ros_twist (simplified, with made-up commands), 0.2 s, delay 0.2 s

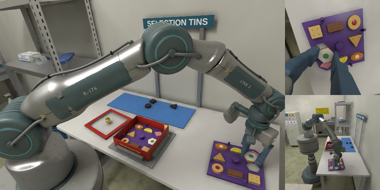R 394 -585 53, 4 7 -100, 58 81 9, 38. Base. Camera -177 -444 611, 80 37 -48, 36 -93 -11

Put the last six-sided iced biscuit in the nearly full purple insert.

twist: {linear: {x: -0.005, y: -0.006, z: -0.012}, angular: {x: 0.00, y: 0.00, z: 0.00}}
gripper: {position: 0.034}
cmd_vel: {linear: {x: 0.000, y: 0.000}, angular: {z: 0.00}}
